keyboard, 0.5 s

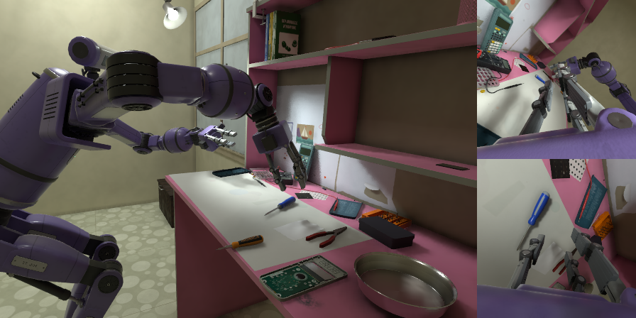R 155 227 780, 43 90 -4, 85 -42 -32, 50. L -33 173 1137, 60 -5 -80, -42 -87 -27, 17. Camera 328, 0 21 98, 100 -2 0

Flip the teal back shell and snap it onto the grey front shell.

R> d25 f16 w98 k4 q12 l6
